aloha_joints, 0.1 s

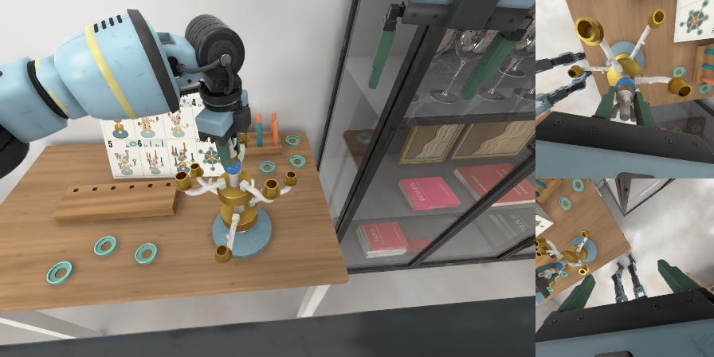R joints 139 46 -96 100 -64 104 -104, 430 -240 502, 0 -1 -100, -33 -94 1, 110. L joints 109 15 -88 82 -87 94 133, 506 41 318, 0 0 -100, 91 -41 0, 33. Torso joints 485. Base. Camera 134 -6 664, 65 -5 -75, -8 -100 0
[1.894, 0.266, -1.531, 1.433, -1.525, 1.637, 2.316, 0.30, 2.422, 0.797, -1.671, 1.744, -1.113, 1.819, -1.824, 1.00, 0.485, 0.000, 0.000, 0.000]

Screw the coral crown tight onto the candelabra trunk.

[1.888, 0.266, -1.523, 1.434, -1.533, 1.642, 1.907, 0.00, 2.422, 0.797, -1.671, 1.744, -1.113, 1.819, -1.824, 1.00, 0.485, 0.000, 0.000, 0.000]
